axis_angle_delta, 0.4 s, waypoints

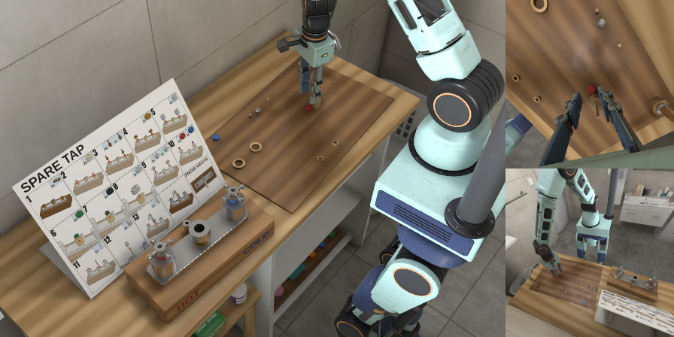R 443 -142 82, 0 1 -100, 92 -39 -1, 35. Base. Camera -144 858 1126, 40 -51 -76, -79 -61 -1

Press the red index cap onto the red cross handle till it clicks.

position: 0.2 -0.7 -1.8; rotation: -0.67 -0.72 -0.18 0.6
base: 0.0 0.0 0.0
